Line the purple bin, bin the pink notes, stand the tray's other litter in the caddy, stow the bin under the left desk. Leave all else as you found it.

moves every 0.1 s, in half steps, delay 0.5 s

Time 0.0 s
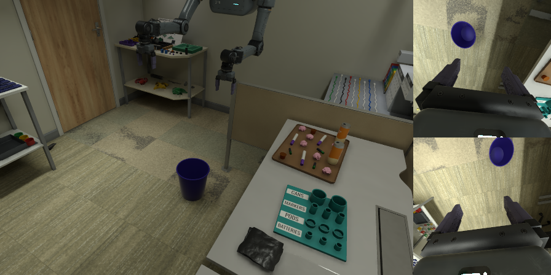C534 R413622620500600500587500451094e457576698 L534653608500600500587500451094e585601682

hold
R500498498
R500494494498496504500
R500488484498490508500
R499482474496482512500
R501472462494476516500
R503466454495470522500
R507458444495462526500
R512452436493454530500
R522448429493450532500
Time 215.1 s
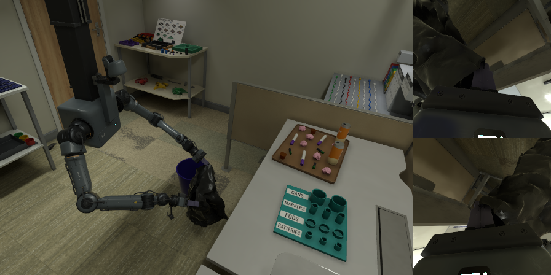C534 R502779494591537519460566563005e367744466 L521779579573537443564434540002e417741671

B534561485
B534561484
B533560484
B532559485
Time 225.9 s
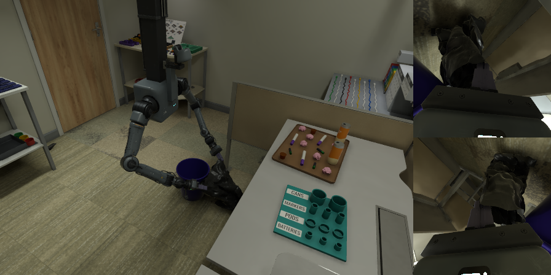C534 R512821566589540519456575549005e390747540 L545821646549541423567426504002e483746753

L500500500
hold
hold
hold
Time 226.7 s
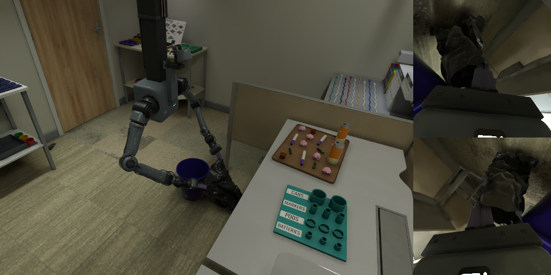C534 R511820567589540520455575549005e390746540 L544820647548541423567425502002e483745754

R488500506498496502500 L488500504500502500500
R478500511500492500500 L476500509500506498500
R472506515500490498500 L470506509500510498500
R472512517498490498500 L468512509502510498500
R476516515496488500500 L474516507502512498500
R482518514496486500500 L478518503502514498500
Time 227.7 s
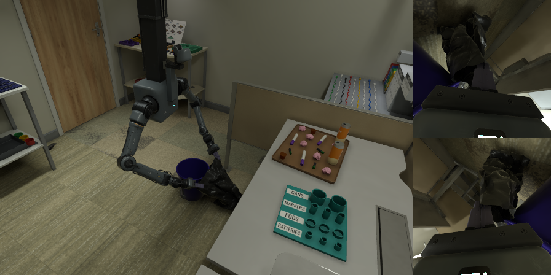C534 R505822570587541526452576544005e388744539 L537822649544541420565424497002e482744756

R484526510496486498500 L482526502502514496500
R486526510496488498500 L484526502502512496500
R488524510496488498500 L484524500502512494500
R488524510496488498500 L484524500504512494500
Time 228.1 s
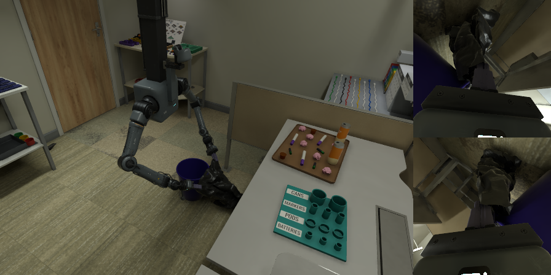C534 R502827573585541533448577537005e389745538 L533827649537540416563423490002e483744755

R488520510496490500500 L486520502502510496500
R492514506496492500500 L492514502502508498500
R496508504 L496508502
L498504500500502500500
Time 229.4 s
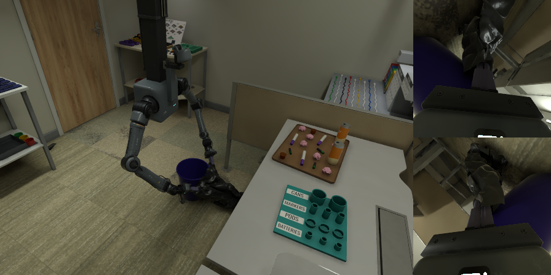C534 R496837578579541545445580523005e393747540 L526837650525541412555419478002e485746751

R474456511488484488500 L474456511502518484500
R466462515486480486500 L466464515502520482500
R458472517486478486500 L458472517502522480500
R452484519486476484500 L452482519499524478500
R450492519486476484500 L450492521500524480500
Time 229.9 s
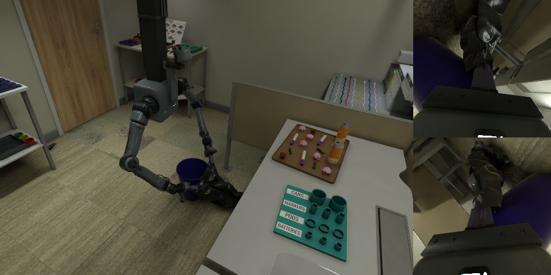C534 R495832578578541547446582517005e392744537 L525832650522541411550417475002e486743755

R460494515490482488500 L460496517500518484500
R472496511494488492500 L472498513500514488500
R484500506496492494500 L484498506
R492500502 L494498502498504498500
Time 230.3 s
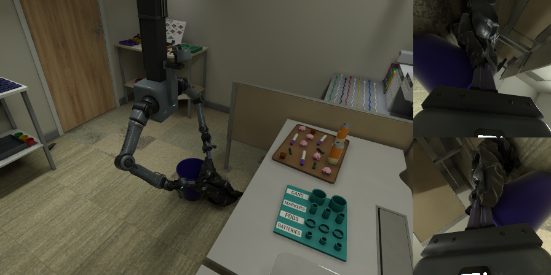C534 R486824581574539555454589499005e387736530 L516824654514540409531411466002e488735762

L498500500
hold
hold
hold
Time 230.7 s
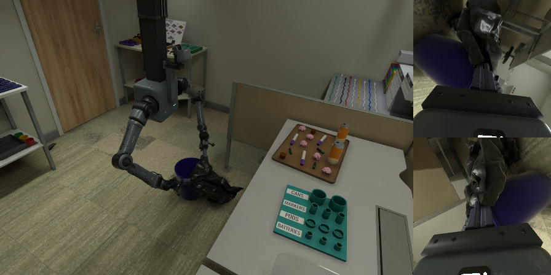C534 R478822585570537561463592487005e386733528 L508823657506538408517408463002e488733764

hold
hold
hold
hold
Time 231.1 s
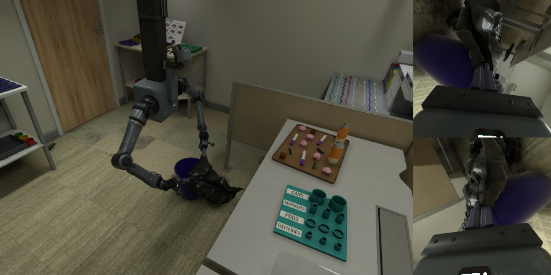C534 R478822585570537561463592486005e386733528 L508823657506537407516408464002e488733764

hold
hold
hold
hold
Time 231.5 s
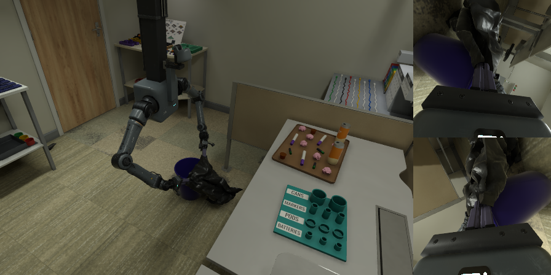C534 R478822585570537561463592486005e386733528 L508823657506537407516408464002e488733764

hold
R480504512498490494500 L478504507498510492500
R461510523496480488500 L456508513494518488500
R457518525498478486500 L450516513492520488500
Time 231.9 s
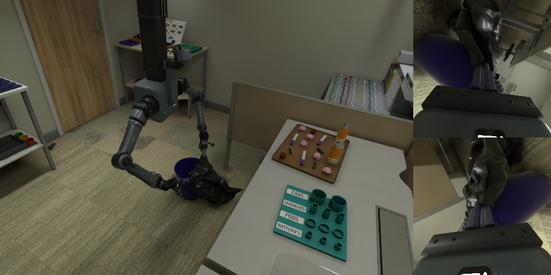C534 R478822585570537561463592486005e386733528 L508823657506537407516408464002e488733764

R463526525500480486500 L454526511492520490500
R474532519500484488500 L468532505492518490500
R484534512500488490500 L480534500494514492500
R490530508500492494500 L490528498496508496500
R496520506500494496500 L492520500496506498500
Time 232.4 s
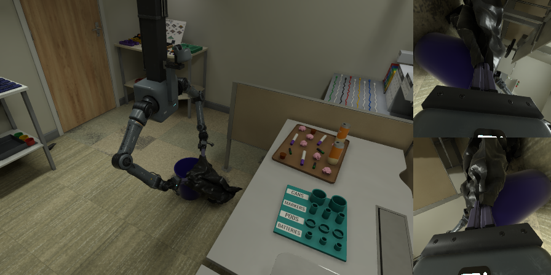C534 R473824588566534567470594481005e386734529 L503824659500534406508406466002e488734764

R494512506 L494512502498504498500
R494508502 L496506502
hold
L498502500
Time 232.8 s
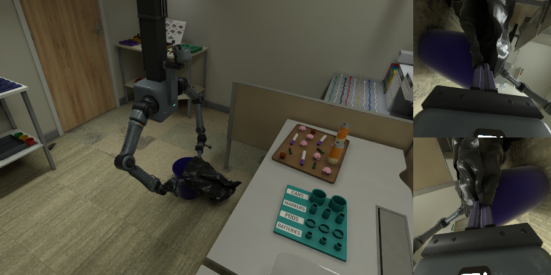C534 R468831591561529574481596479005e390739532 L496831660491530405498404471002e487739759

hold
hold
R500500500500500498500
hold
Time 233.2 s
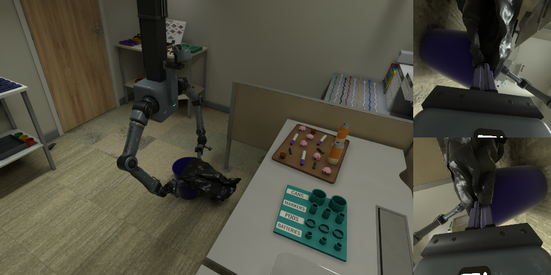C534 R467833592560528575482596478005e391740533 L495833660489528405497404472002e487740758

hold
hold
hold
hold
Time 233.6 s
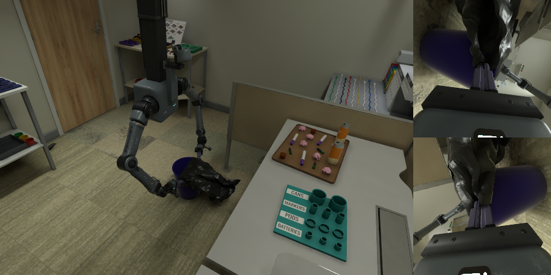C534 R467833592560528575482596478005e391740533 L495833660489528405497404472002e487740758

hold
hold
hold
R500500500500500500511
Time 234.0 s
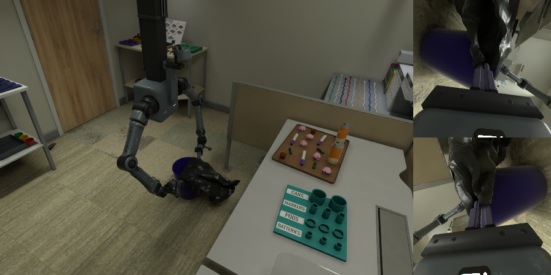C534 R467833592560528575483596478005e391740533 L495833660489528405497404472002e487740758

hold
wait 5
R488500484
R471498463500500500524
R453492461496508504500
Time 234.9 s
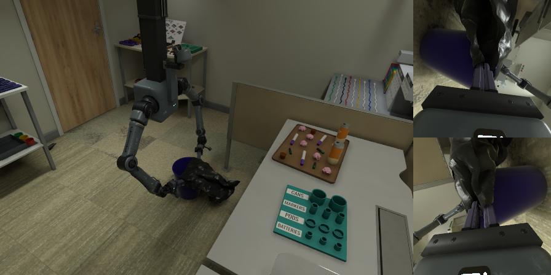C534 R467833592560528575483596478016e391740533 L495833660489528405497404472002e487740758

R445480477494518506500
R444470505492526510500
R451466527490530512500
R465466541490532512500
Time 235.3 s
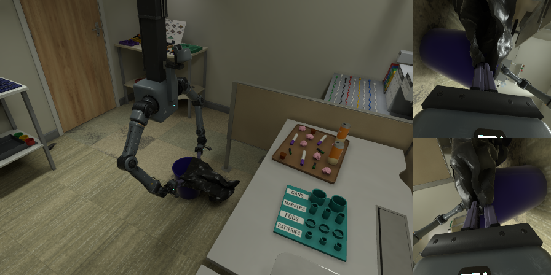C534 R465833590560527575483596478016e390739532 L495833661489528405497404472002e487740758

R481468546490534510500
R493474552492534512500
R499478560494534512500
R508482566494536512500
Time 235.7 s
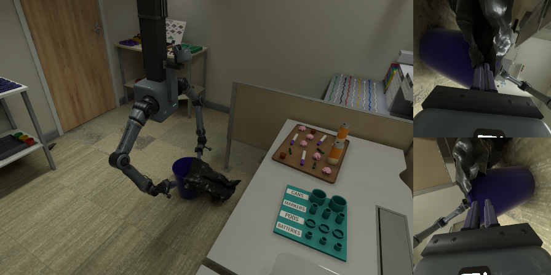C534 R454828587568535564474594476016e376730530 L495833660489528405497404472002e487740758

R512486572496536514500e475546561
R516488574496534514500
R520488574496534514500
R520488574496534514500
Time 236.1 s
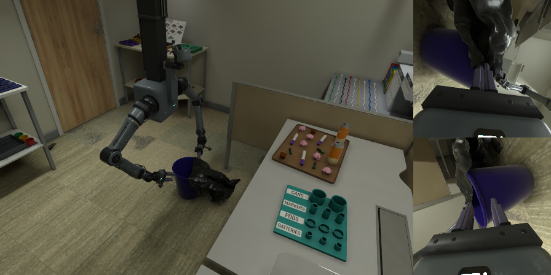C534 R450822598578546543459589479040e367729534 L495833660489528405497404472002e487740758

R520488574496534512500
R515490562496528510500
R509494544498520508500
R505496522500512504500
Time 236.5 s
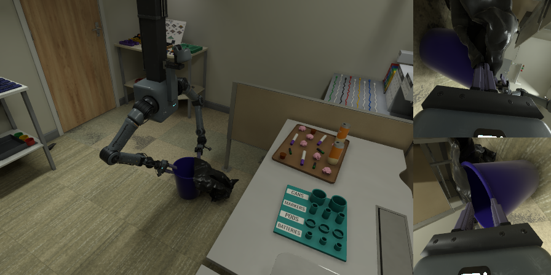C534 R453819613581555520446583489040e361740551 L495833660489528405497404472002e487740758

R504498506500506502500
hold
R500500500
hold
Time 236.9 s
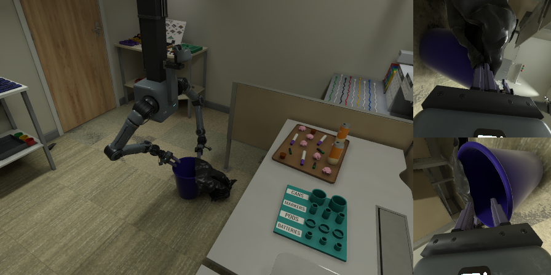C534 R456816628578563500437578500040e358749574 L495833661489528405497404472002e487740758

hold
hold
hold
hold
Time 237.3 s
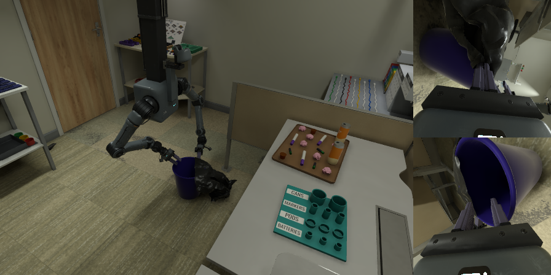C534 R457816629577564497436577503040e358750577 L495833660489528405497404472002e487740758

hold
hold
hold
R500500500
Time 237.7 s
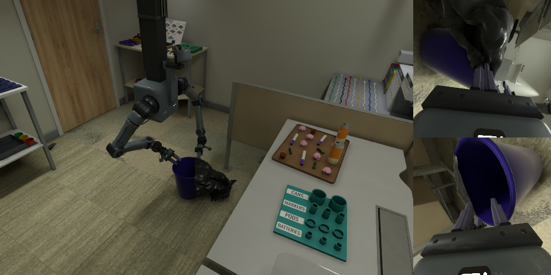C534 R457816630577564497436577503040e358750577 L495833660489528405497404472002e487740758

hold
hold
hold
hold
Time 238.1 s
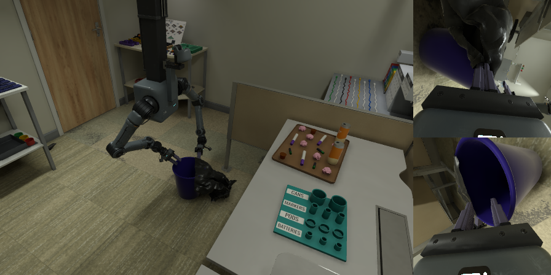C534 R457816630577564497436577503040e358749577 L495833660489528405497404472002e487740758

hold
hold
hold
hold
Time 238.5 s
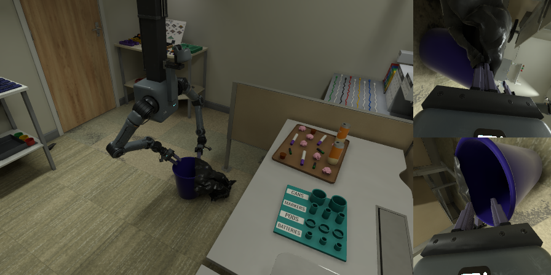C534 R457816630577564497436577503040e358749577 L495833660489528405497404472002e487740758

hold
hold
hold
hold
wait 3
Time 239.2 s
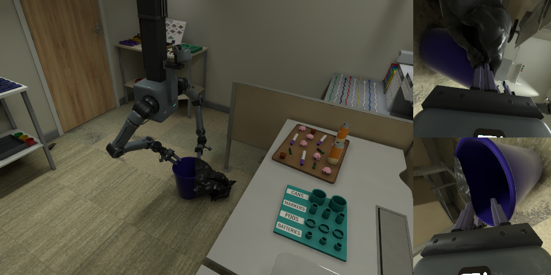C534 R457816630577564497436577503040e358749577 L495833660489528405497404472002e487740758

hold
hold
hold
hold
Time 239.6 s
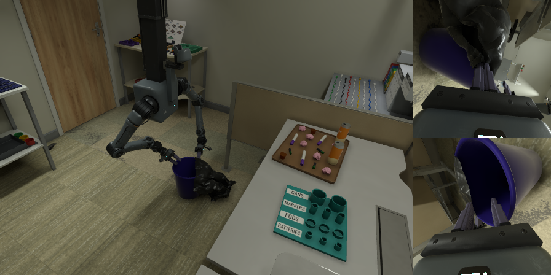C534 R457816630577564497436577503040e358749577 L495833660489528405497404472002e487740758

R531506475500496494500
R563510448500494488500
R576512434500492486500
R576512436500492486500
R575514440500492486500
R569516448500492488500
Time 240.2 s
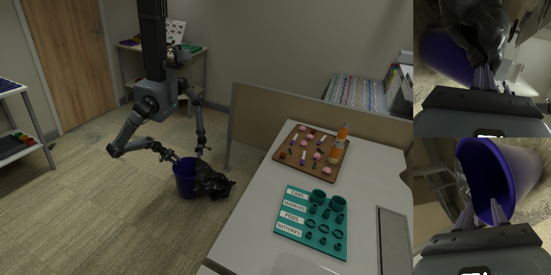C534 R457816630577563498437577503040e360750575 L495833660489528405497404472002e488740758

R559518465500494492500
R550520481500496496500
R542522493
R536524499
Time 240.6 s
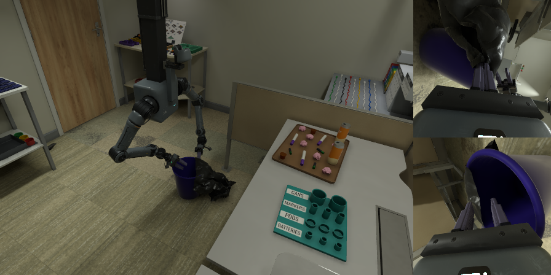C534 R474819616584555502445584499040e369752565 L495833660489528405497404472002e488740758

R532524501
R532524501
R526520501
R518512502
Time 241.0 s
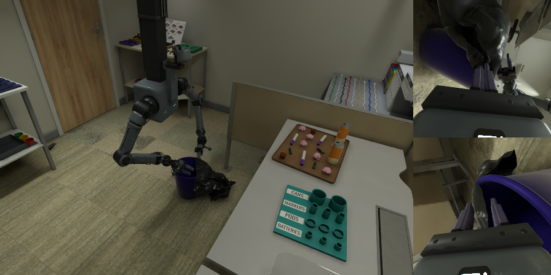C534 R486823609586550505450587497040e376755562 L495833660489528405497404472002e487740758

R508508502
R504504500
hold
hold
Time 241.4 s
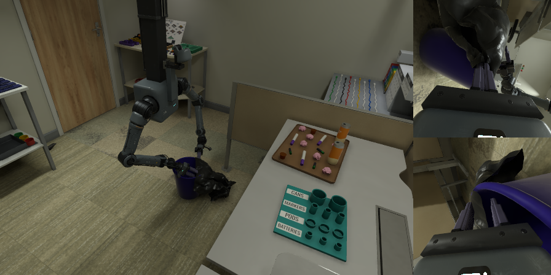C534 R494828609586550505450586497040e382758565 L495833660489528405497404472002e487740758

R500500500500500500460
hold
hold
hold
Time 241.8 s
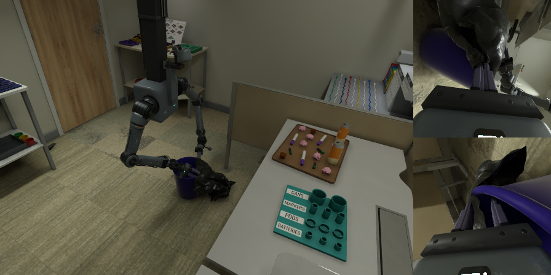C534 R496830609586550505450586497040e383759566 L495833660489528405497404472002e487740758

hold
hold
hold
hold
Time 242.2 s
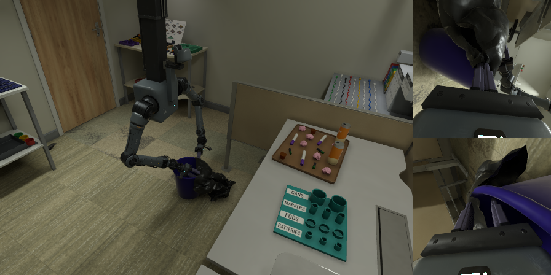C534 R496830609586550505450586497040e383759566 L495833660489528405497404472002e487740758

R500498500
R498488500
R494478498
R492474498
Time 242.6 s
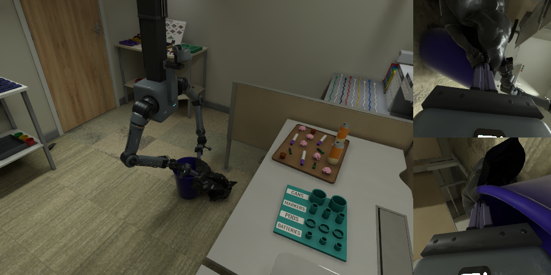C534 R496830609586550505450586497001e383759566 L495833660489528405497404472002e487740758

R492474500
R494480500
R496486500
R498492500500500498500
